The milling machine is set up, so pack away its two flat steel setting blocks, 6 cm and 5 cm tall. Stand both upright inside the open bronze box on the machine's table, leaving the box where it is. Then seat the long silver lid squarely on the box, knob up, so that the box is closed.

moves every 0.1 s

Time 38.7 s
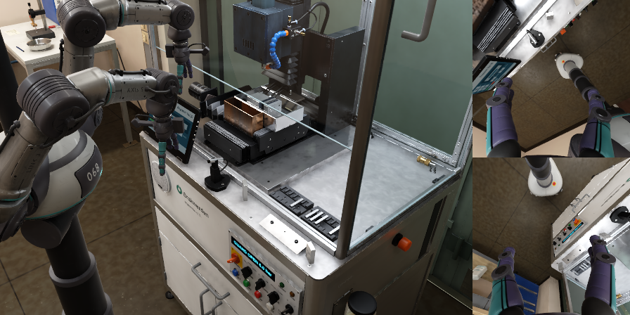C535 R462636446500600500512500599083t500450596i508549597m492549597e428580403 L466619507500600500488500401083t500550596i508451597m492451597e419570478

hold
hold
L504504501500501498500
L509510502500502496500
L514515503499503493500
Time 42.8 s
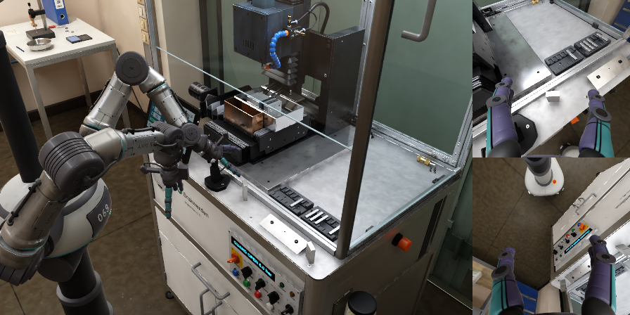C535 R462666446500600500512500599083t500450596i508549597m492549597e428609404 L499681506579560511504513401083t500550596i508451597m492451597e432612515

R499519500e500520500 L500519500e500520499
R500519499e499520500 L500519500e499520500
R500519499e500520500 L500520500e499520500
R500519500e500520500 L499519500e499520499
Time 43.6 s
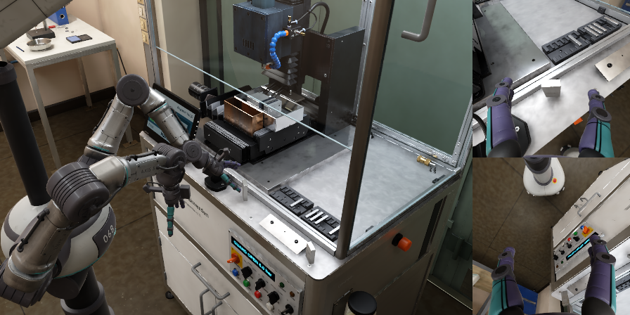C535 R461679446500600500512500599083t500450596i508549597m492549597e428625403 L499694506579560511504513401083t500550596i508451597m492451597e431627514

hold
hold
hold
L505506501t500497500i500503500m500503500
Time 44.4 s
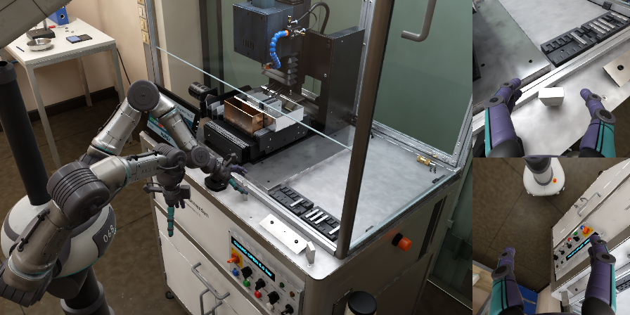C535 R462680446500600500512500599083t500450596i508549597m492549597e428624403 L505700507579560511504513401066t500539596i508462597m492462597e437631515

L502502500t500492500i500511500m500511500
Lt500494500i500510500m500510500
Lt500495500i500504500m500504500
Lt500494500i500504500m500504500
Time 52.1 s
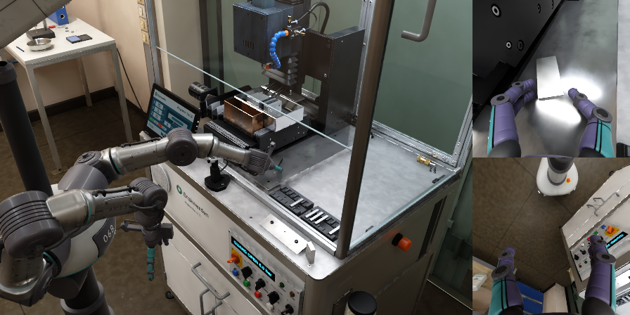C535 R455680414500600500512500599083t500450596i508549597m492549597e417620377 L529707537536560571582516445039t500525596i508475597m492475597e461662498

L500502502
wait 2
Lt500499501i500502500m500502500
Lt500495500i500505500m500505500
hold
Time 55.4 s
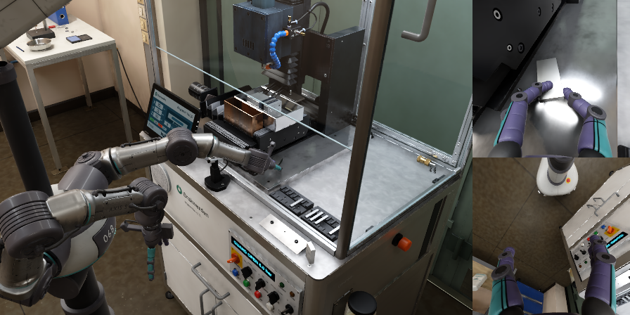C535 R455680414500600500512500599083t500450596i508549597m492549597e417620377 L529706538537559572581517444018t500518596i508496596m492482596e461662498

L499488499502503498500t500495498i500504498m500507498
L499487498503503497500t500498499i500501500m500505499
L498487497505504496500
L497486496506506495500t500497499
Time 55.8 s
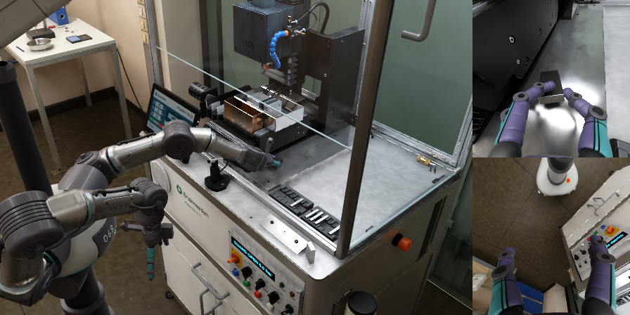C535 R455680414500600500512500599083t500450596i508549597m492549597e417620377 L528700537545552573579516440018t500519596i508499596m492482597e460655496

L497486494506507494500t500495499i500501500m500506499
L497487494506507494500t500494499i500502499e496485480
L497487494507507495500m500507498
L497488495506506495500t500493498i500502499m500508498
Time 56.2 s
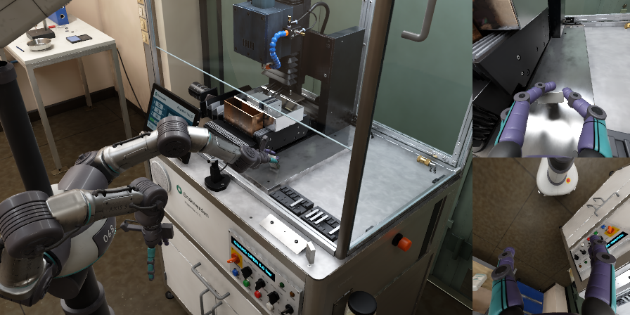C535 R455680414500600500512500599083t500450596i508549597m492549597e417620377 L527694534557541572573515434016t500518596i508500595m492481597e458648488

L497492497504504497500m500509498
L498496498502502498500t500492498i500502499m500510498
Lt500493498
L500499500500500500500
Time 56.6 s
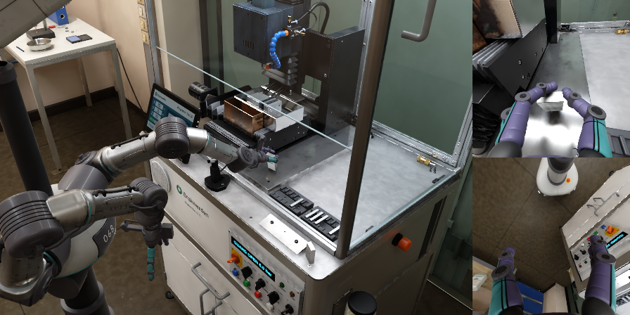C535 R455680414500600500512500599083t500450596i508549597m492549597e417620377 L527693533560537571572515432015t500518596i508502594m492481597e458647485

hold
hold
hold
L501500501496501505500
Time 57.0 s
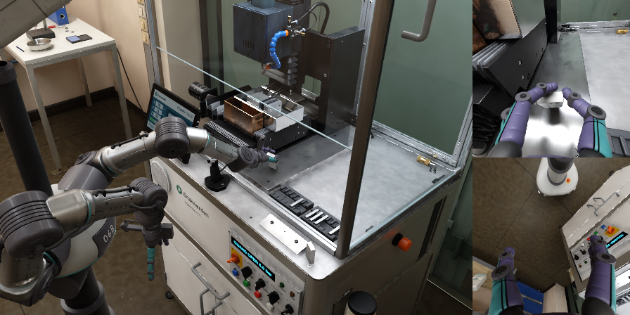C535 R455680414500600500512500599083t500450596i508549597m492549597e417620377 L527693534559539571571516432015t500518596i508502594m492481597e458647485

L502500502491503509500
L503500503490504510500
L503500503491503510500
L502500501494502507500
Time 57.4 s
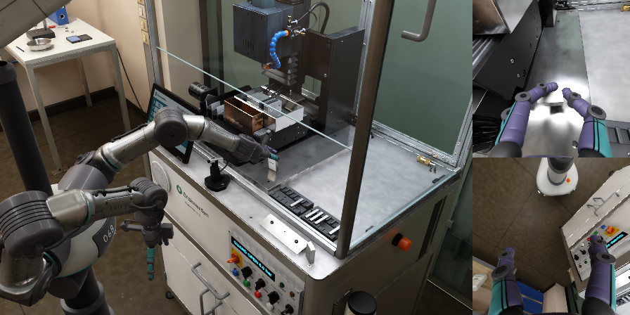C535 R455680414500600500512500599083t500450596i508549597m492549597e417620377 L528694535555557561566516426015t500518596i508502594m492481597e456645496

L500502500497501504500
hold
hold
L500500500
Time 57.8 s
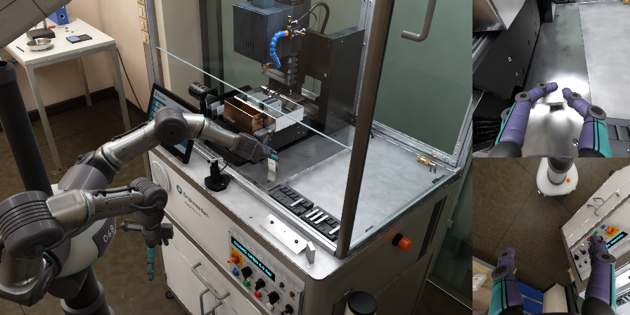C535 R455680414500600500512500599083t500450596i508549597m492549597e417620377 L528694534554559560565516426015t500518596i508502594m492481597e456645498

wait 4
Lt500497499m500506498
Lt500501500m500501500
Li500499500m500499500
hold
Lt500501500i500498500m500499500
Li500498500m500499500
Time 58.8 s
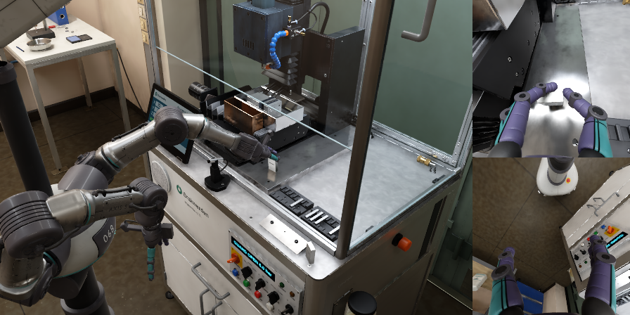C535 R455680414500600500512500599083t500450596i508549597m492549597e417620377 L528694534554559560565516426018t500519596i508501594m492479597e456645498

Lt500505500i500494501m500495500
Lt500508500i500485502m500493499
Li500482502
Lt500504501i500481502m500498500
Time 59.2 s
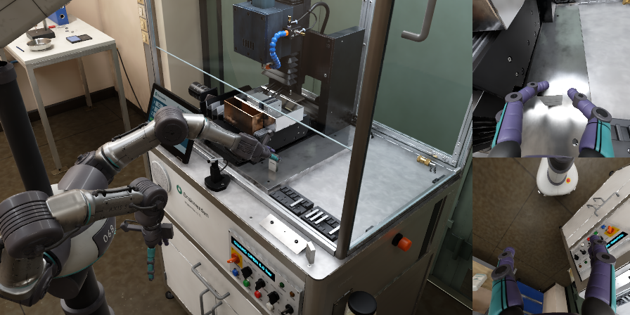C535 R455680414500600500512500599083t500450596i508549597m492549597e417620377 L528694534554559560565516426033t500526596i508489596m492474597e456645498

Lt500500501m500501500
Lt500498500m500503500
Lm500502500
Li500498500
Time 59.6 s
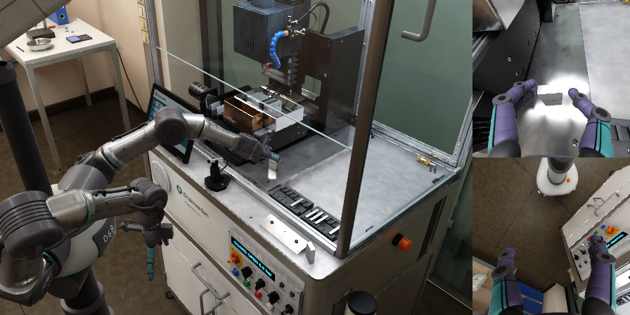C535 R455680414500600500512500599083t500450596i508549597m492549597e417620377 L528694534554559560565516426038t500525596i508477597m492475597e456645498

hold
hold
hold
hold
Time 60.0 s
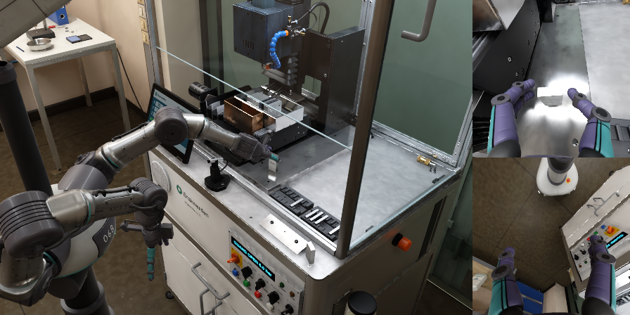C535 R455680414500600500512500599083t500450596i508549597m492549597e417620377 L528694534554559560565516426038t500525596i508476597m492475597e456645498

hold
hold
hold
L500501502498501499500
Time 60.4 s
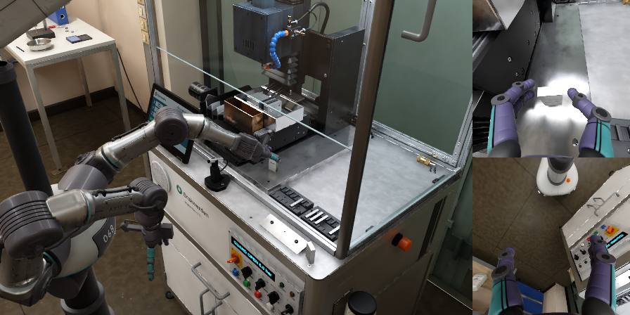C535 R455680414500600500512500599083t500450596i508549597m492549597e417620377 L528694535554559560565516426038t500525596i508476597m492475597e456645498

L501502504497501499500
L501502503
hold
hold
hold
